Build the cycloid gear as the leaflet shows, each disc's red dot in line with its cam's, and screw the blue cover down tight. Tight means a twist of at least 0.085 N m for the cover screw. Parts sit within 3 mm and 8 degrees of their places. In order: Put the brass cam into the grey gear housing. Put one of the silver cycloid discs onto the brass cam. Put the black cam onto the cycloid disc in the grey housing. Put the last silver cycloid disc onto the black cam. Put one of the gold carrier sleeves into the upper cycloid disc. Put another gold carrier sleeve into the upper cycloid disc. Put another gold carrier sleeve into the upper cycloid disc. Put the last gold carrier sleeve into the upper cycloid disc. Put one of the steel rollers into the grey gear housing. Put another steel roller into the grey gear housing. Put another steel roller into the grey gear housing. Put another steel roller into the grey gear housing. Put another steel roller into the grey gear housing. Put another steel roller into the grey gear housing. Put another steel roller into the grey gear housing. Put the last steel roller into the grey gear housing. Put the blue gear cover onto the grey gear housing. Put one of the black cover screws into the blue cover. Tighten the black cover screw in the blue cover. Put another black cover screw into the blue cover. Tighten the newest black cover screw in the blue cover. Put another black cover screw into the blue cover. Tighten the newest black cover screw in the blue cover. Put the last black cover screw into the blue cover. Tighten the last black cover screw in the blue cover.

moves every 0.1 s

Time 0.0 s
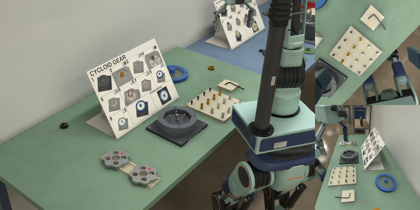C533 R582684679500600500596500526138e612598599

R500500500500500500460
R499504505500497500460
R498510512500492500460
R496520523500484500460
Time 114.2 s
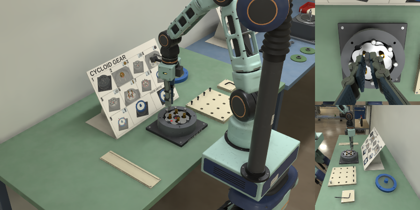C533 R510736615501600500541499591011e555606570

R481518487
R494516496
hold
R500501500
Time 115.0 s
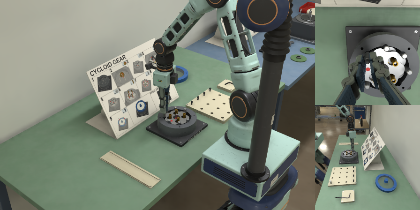C533 R507742613500600500542500591011e551608573

R500511499
R500513500
R500513500
R500510500
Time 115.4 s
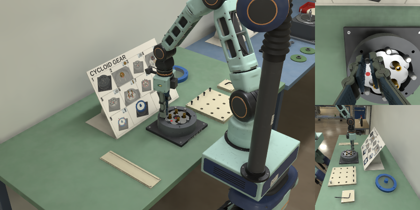C533 R507747613500600500542500591011e548610575

R500506500
hold
hold
R500500500500500500514
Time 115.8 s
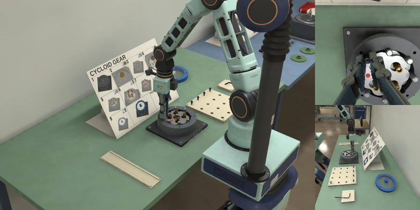C533 R507748613500600500542500591011e548611576

hold
hold
hold
R500498500
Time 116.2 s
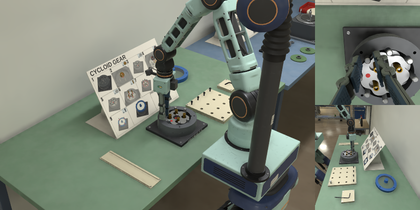C533 R507748613500600500542500591025e548611576

R500489500
R503480501
R517477508
R532480516
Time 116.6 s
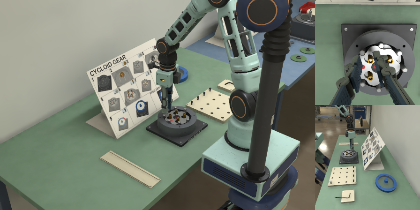C533 R511740615500600500541500591025e552607573

R545488523
R552496526
R555500528
R556500529
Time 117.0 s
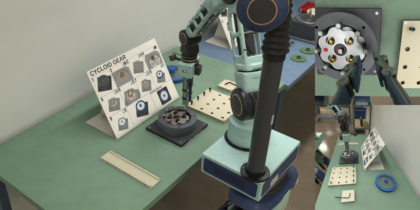C533 R534738626499600500541501591025e562605573

R555500528
R555500528
R556500528
R556501528
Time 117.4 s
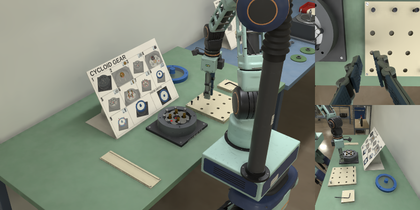C533 R558738638499600500541501591025e570606577

R556501528
R555500528
R554500528
R553502527
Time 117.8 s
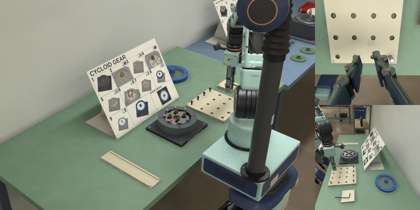C533 R582738650499600499541501591025e579610584

R547511523
R535521517
R519529510
R506533504
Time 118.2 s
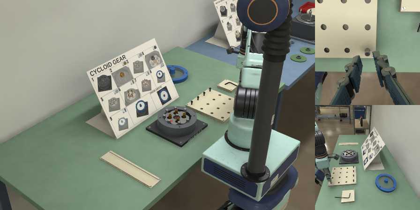C533 R595748657499600499541501591025e587617593

R500529500
R499522499
R499511499
hold
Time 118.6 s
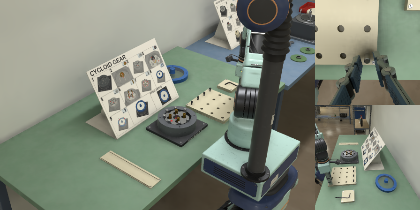C533 R595756656500600500541500591025e587622598

hold
hold
R500500500500500500475
hold
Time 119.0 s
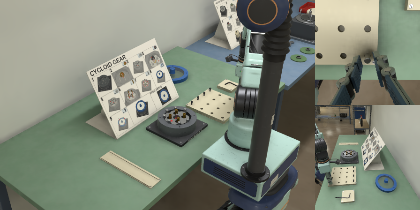C533 R595756656500600500541500591021e587622598

hold
hold
hold
hold
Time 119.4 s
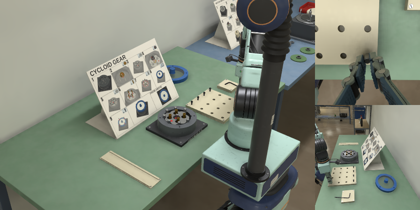C533 R595756656500600500541500591011e587622598

R500499501
R500491501
R500481500
R500467500
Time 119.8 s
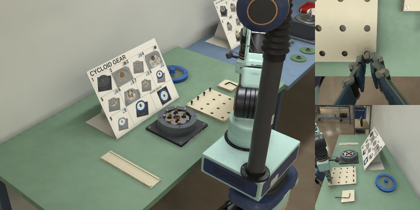C533 R595750656500600500541500591011e587620596

R498458498
R488458492
R475467483
R461482474
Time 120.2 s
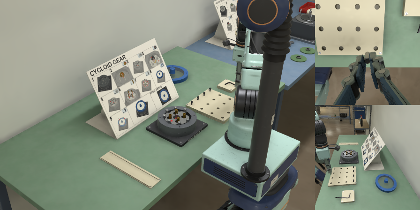C533 R587734651500600500542500591011e583611585

R453494468
R450500465
R449500465
R448500465
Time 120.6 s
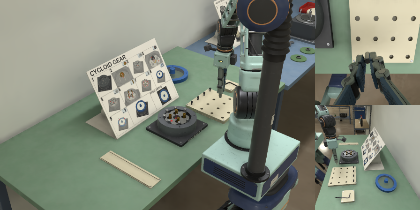C533 R565734637501600501542499591011e575605574

R449500466
R449500466
R450501466
R454505468
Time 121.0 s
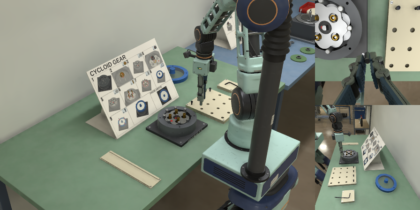C533 R543734622501600500542499591011e568602566

R460511472
R475516483
R490517493e496505513
R498511498e500504510
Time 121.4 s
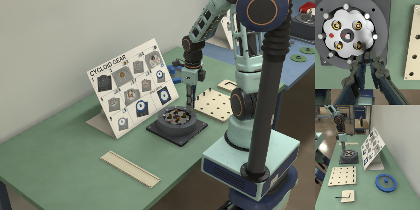C533 R534741616500600500542500591011e564603568

R500504500
hold
hold
R500503500
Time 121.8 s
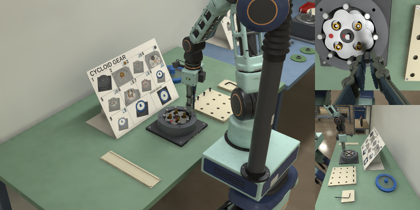C533 R534741616500600500542500591011e564604569

R500507500
R500512500
R500513500
R500512500
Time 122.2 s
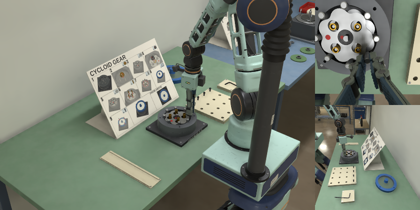C533 R534746616500600500542500591011e562605573

R500510500
R500506500
hold
hold
R500500500500500500514
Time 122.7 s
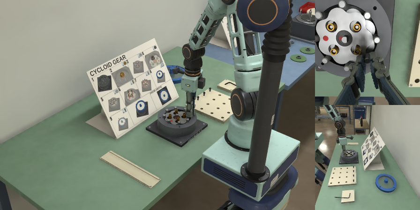C533 R534748616500600500542500591011e561606575

hold
hold
hold
R500496500
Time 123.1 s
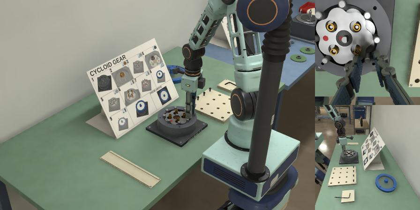C533 R534748616500600500542500591025e561606575

R500488500
R500483500
R500483500
R500488500
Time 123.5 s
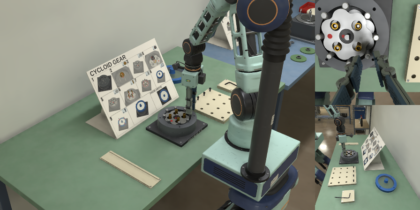C533 R534742615500600500542500591025e563604570

R500495500
hold
hold
R500500500
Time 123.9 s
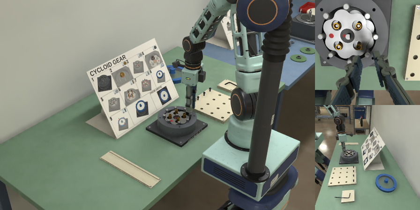C533 R534741615500600500542500591025e564603569

B500497500
B500493500
B500489500
B500486500
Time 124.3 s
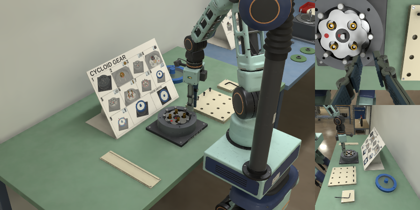C533 R536741618500600500542500591025e565603571

B500483500
B500480499
B500476499
B501473500
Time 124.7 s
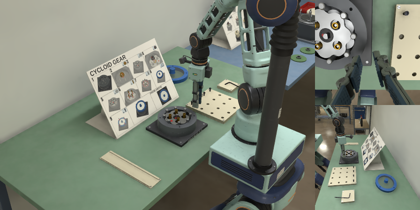C533 R542741625500600500542500591025e571603577

B501471500
B500469500
B500467499
B500465499
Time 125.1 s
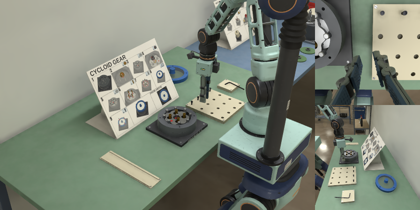C533 R551741636500600500542500591025e579603588

B500463499
B500463500
B500462500
R500500500 B500461500
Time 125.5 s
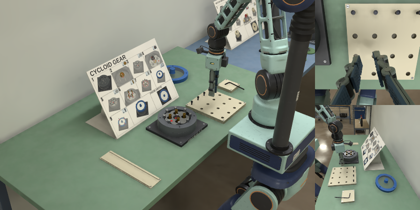C533 R562741648500600500542500591025e590603600

B500460499
B501462499
B501463500
B500462500
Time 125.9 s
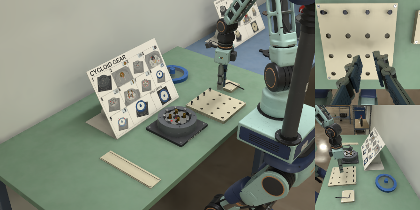C533 R573741661500600500542500591025e601603613

B500463499
B500464499
B500467500
B500469500
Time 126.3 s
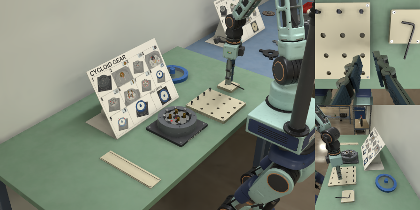C533 R583741673500600500542500591025e611603625

B500472499
B500474499
B500477500
B500480500
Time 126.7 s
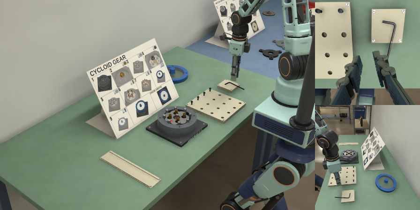C533 R590741681500600500542500591025e619603633

B500483500
B500486500
B501489500
B501493500
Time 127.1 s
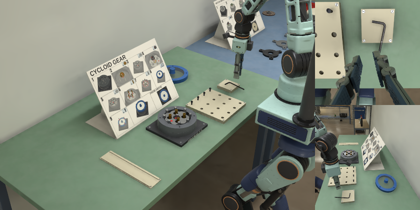C533 R594741686500600500542500591025e623603638

hold
hold
hold
hold
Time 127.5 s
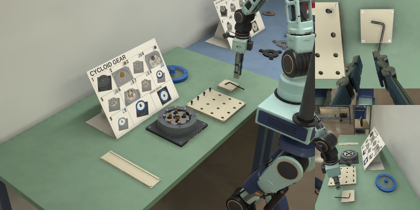C533 R594741686500600500542500591025e623603639

R489500506500500500525
R475499513
R460499521
R450499527
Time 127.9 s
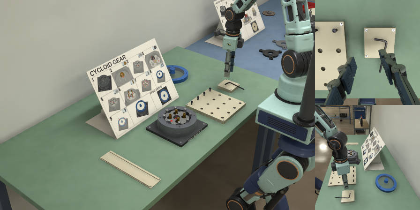C533 R581740692500600500542500591050e619606644

R445499530
R444499531
R445499530
R444499530
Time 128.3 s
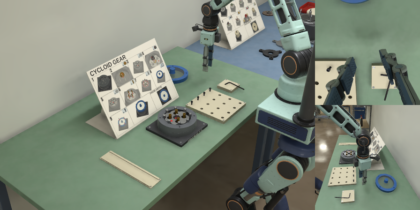C533 R557740706501600499542500591050e607616655

R445499530501499501500
R445499530
R446499530
R446500530
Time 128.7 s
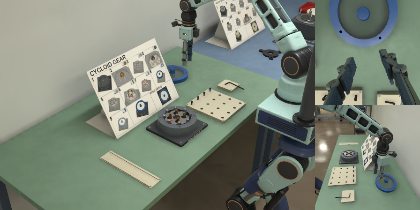C533 R534739719501600499541500591050e593631664

R450505528
R457511524
R473516516
R489518507
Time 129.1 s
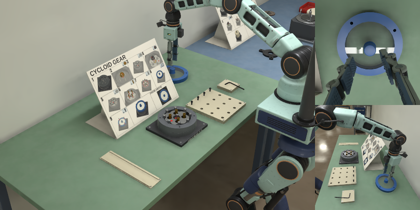C533 R518745727501600499541500591050e580651669

R498511503
R499504501
hold
hold
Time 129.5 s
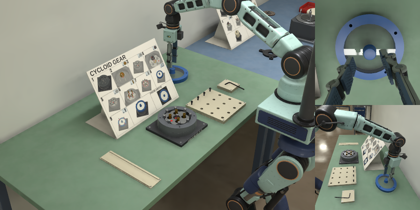C533 R518746727500600500541500591050e580653670

R501506502500499500500
R502513504
R502518503
R501517502
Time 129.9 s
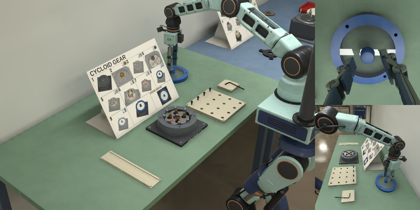C533 R519752728500600500540500591050e579655671

R500516501
R500513501
R500508500
hold
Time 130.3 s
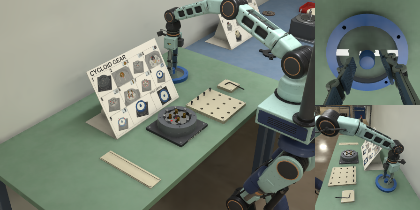C533 R519757729500600500540500591050e579658672

hold
hold
R500500500500500500468
hold
hold
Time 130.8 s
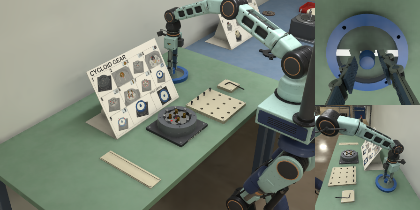C533 R519757729500600500540500591037e579658672

hold
hold
hold
R500494500
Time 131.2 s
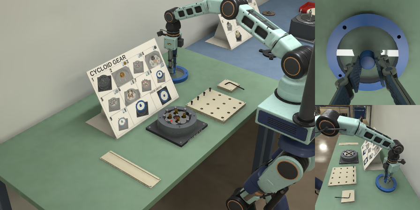C533 R519757728500600500540500591027e579658672

R500485500
R500469501
R499454501
R504450495
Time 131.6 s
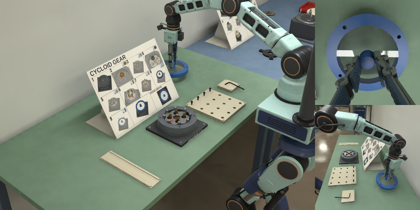C533 R519746729500600500540500591027e580653670

R513456485500499500500
R526469474
R536484463500498500500
R539495454e531451476
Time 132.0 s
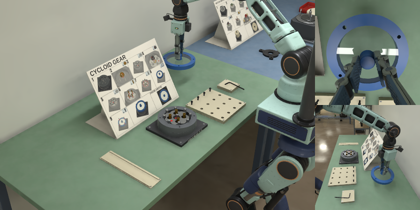C533 R529733718499600501539499592027e590632663

R536498450499498499500e528459475
R530498446499498499500
R523498443499498499500
R515498440499497498500
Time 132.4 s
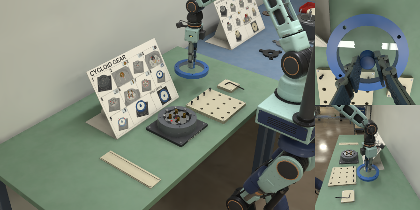C533 R542733695499600501536499593027e600615650

R507498439
R498498440499498499500
R492499439499497500500
R487498440499497500500
